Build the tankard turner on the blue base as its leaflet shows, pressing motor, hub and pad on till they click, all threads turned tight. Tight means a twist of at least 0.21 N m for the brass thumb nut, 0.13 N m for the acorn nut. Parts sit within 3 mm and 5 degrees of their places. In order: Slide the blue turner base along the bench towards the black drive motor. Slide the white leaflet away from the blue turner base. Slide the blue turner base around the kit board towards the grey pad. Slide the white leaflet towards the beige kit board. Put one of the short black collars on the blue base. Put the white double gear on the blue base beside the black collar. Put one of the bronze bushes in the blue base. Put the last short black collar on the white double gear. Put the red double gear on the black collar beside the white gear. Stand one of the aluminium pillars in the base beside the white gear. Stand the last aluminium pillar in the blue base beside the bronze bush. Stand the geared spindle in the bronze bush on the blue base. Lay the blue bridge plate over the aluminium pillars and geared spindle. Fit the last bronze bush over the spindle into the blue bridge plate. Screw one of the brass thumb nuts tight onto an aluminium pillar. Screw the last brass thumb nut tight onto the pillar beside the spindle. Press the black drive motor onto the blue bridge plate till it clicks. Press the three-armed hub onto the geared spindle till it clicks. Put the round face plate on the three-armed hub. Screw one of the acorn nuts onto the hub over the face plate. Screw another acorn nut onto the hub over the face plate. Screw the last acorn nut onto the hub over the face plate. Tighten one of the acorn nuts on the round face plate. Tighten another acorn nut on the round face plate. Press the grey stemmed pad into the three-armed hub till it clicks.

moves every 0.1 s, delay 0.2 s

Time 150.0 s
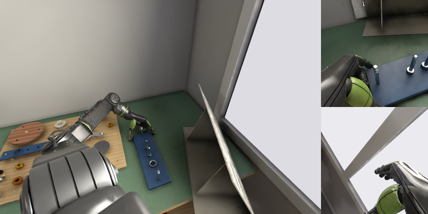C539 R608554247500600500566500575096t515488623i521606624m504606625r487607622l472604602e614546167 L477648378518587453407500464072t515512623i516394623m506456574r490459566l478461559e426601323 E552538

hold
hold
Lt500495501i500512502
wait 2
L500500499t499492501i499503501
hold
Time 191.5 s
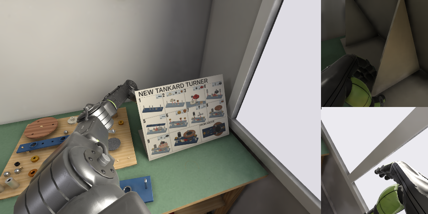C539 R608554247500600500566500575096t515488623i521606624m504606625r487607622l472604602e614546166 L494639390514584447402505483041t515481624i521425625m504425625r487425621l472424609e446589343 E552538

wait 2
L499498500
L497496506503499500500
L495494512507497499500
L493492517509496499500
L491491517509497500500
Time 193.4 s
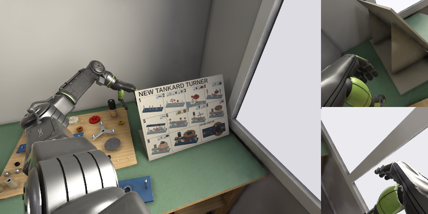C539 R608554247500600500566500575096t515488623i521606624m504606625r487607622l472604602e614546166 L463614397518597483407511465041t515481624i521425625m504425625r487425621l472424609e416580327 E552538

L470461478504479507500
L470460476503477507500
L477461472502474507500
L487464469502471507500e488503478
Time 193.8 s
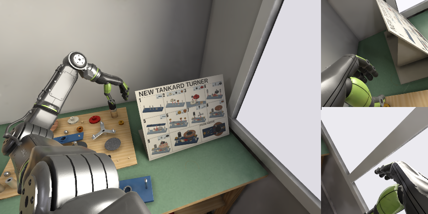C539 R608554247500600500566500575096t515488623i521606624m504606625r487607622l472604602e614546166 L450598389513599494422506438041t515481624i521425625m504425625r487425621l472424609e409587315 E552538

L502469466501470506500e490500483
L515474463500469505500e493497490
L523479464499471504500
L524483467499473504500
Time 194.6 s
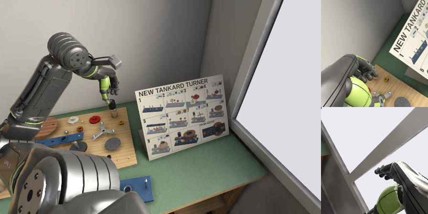C539 R608554247500600500566500575096t515488623i521606624m504606625r487607622l472604602e614546167 L456580364500600501487501401041t515481624i521425625m504425625r487425621l472424609e405583311 E552538

hold
hold
L500499499
hold
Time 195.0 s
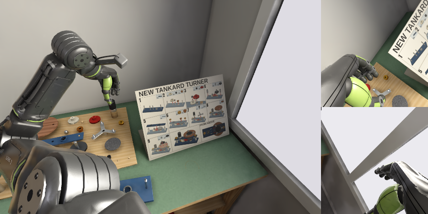C539 R608554247500600500566500575096t515488623i521606624m504606625r487607622l472604602e614546167 L457579363500600500489500401041t515481624i521425625m504425625r487425621l472424609e405582312 E552538

hold
L501500500
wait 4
B500501501
B500501503
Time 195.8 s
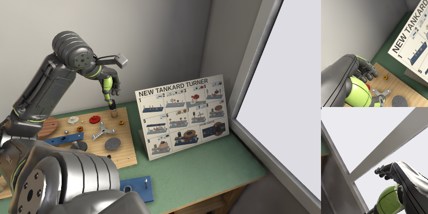C539 R608554247500600500566500575096t515488623i521606624m504606625r487607622l472604602e614546167 L457580364500600500489500401041t515481624i521425625m504425625r487425621l472424609e405582312 E552538

B500502505
B499503506
B499503507
L499499499 B499504509
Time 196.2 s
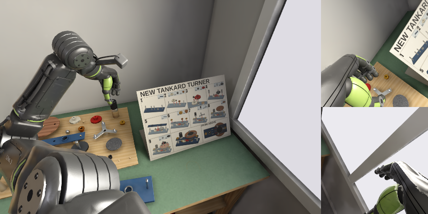C539 R608554247500600500566500575096t515488623i521606624m504606625r487607622l472604602e614546167 L457580364500600500489500401041t515481624i521425625m504425625r487425621l472424609e405582312 E552538

B499505510
B499505511
B499505513
B499506514
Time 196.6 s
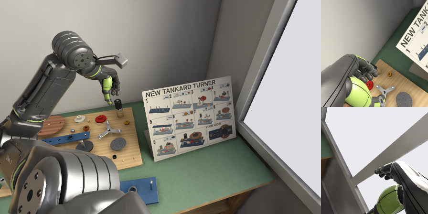C539 R608554247500600500566500575096t515488623i521606624m504606625r487607622l472604602e614546167 L457580364500600500489500401041t515481624i521425625m504425625r487425621l472424609e405582312 E552538

B498506514
B498507515
B498507517
B498507517
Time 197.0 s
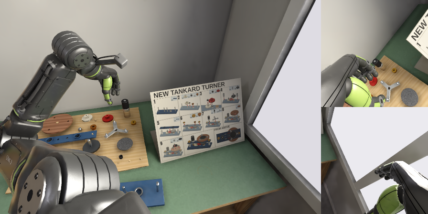C539 R608554247500600500566500575096t515488623i521606624m504606625r487607622l472604602e614546167 L457580364500600500489500401041t515481624i521425625m504425625r487425621l472424609e405582312 E552538

B498508517
B499508517
B499508518
B498507518
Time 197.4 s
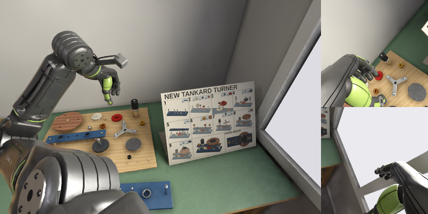C539 R608554247500600500566500575096t515488623i521606624m504606625r487607622l472604602e614546167 L457580364500600500489500401041t515481624i521425625m504425625r487425621l472424609e405582312 E552538

B498507517
B498507517
B498508517
B498508517
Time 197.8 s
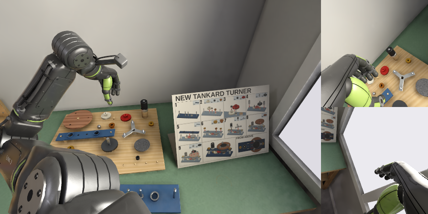C539 R608554247500600500566500575096t515488623i521606624m504606625r487607622l472604602e614546167 L457580364500600500489500401041t515481624i521425625m504425625r487425621l472424609e405582312 E552538

B498507516
B499506515
B499506514
B499506513
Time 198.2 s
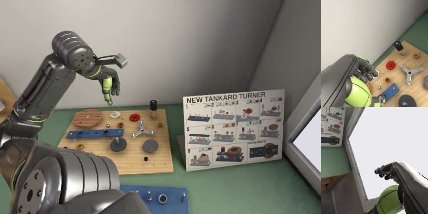C539 R608554247500600500566500575096t515488623i521606624m504606625r487607622l472604602e615546167 L457580364500600500489500401041t515481624i521425625m504425625r487425621l472424609e406582312 E552538

B499505511
B499504510
B499504509
B499503508
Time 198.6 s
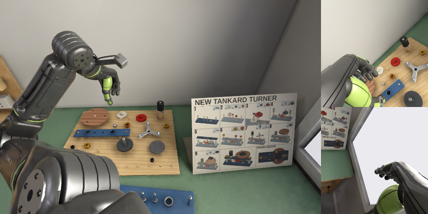C539 R608554247500600500566500575096t515488623i521606624m504606625r487607622l472604602e614546167 L457580364500600500489500401041t515481624i521425625m504425625r487425621l472424609e405582312 E552538

B499503506
B499502505
hold
B500501501
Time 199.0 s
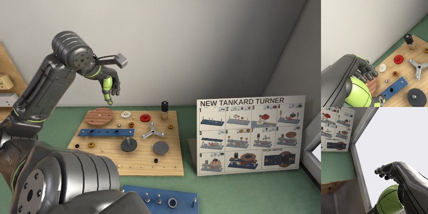C539 R608554247500600500566500575096t515488623i521606624m504606625r487607622l472604602e614546167 L457580364500600500489500401041t515481624i521425625m504425625r487425621l472424609e405582312 E552538

hold
hold
hold
hold
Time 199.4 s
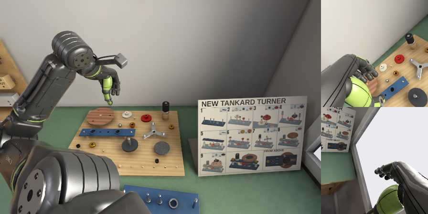C539 R608554247500600500566500575096t515488623i521606624m504606625r487607622l472604602e614546167 L457580364500600500489500401041t515481624i521425625m504425625r487425621l472424609e405582312 E552538

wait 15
B499500502
B491498512
B477496529
B463493545
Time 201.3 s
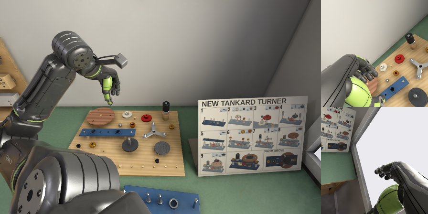C539 R608554247500600500566500575096t515488623i521606624m504606625r487607622l472604602e613546166 L457580363500600500489500401041t515481624i521425625m504425625r487425621l472424609e404582311 E552538

B454491556
B453490558
B457491553
B468493540
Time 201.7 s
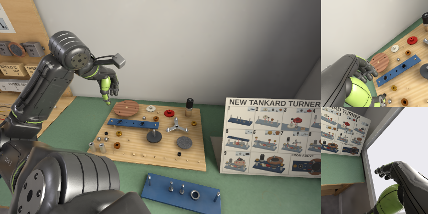C539 R607553246501600500566499575096t515488623i521606624m504606625r487607622l472604602e615546166 L456580363501600501489501401041t515481624i521425625m504425625r487425621l472424609e406583311 E552538

B484497521
B496501509
B500505511
B498510523
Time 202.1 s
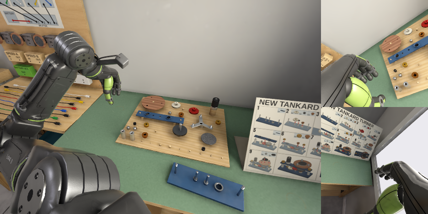C538 R609554248500600500566500575096t515488623i521606624m504606625r487607622l472604602e616546169 L458579365500600501489501401041t515481624i521425625m504425625r487425621l472424609e407582315 E552538

B494516536
B491521546
B489525556
B488528564
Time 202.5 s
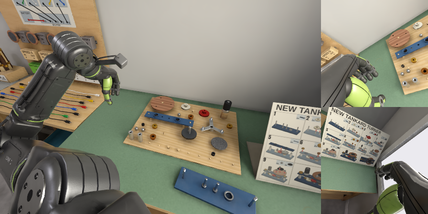C539 R607554247500600500566500575096t515488623i521606624m504606625r487607622l472604602e613546167 L456579363500600500489500401041t515481624i521425625m504425625r487425621l472424609e404583312 E552538

B487531570
B487532574
B486534578
B486534579
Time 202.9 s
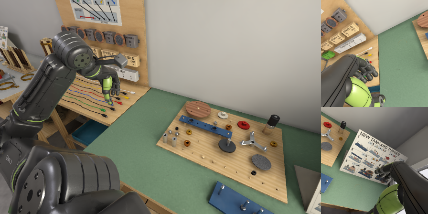C539 R608554247500600500566500575096t515488623i521606624m504606625r487607622l472604602e614546166 L457580364500600500489500401041t515481624i521425625m504425625r487425621l472424609e405582312 E552538

B486533576
B486531572
B487530567
B489527561
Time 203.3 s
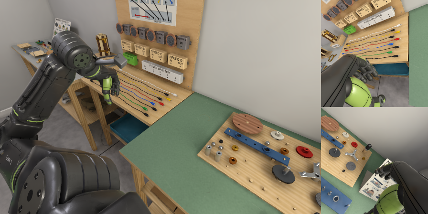C539 R608554247500600500566500575096t515488623i521606624m504606625r487607622l472604602e614546166 L457580363500600500489500401041t515481624i521425625m504425625r487425621l472424609e406582311 E552538

B491523553
B493518543
B495514531
B497509520
